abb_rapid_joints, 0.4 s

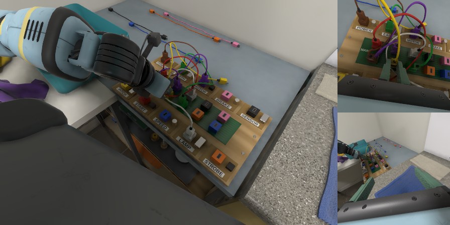R joints 96 110 -56 127 -31 41 -52, 413 -353 1100, 59 70 -40, 77 -64 1, 110. L joints 122 59 -97 137 53 -71 71, 478 199 915, 57 -15 -81, -25 -97 0, 17. Torso joints 372. Base. Head 28 55. Camera 190 34 1262, 51 27 -82, 47 -88 0
T_ROB_R: MoveAbsJ [95.6,110.5,-56.0,126.7,-30.8,40.9,-51.9], vmax, fine, tool0;
T_ROB_R: g_MoveTo 110.0;
T_ROB_L: MoveAbsJ [122.3,59.2,-97.4,137.2,53.1,-71.0,70.6], vmax, fine, tool0;
T_ROB_L: g_MoveTo 16.7;
Set_torso [371.5];
Set_base [0.0,0.0,0.0];
Set_head [28.0,55.1];

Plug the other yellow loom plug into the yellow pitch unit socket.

T_ROB_L: MoveAbsJ [122.3,59.1,-97.4,137.1,53.5,-70.9,70.1], vmax, fine, tool0;
T_ROB_L: g_MoveTo 28.7;
Set_base [-0.1,0.0,0.0];
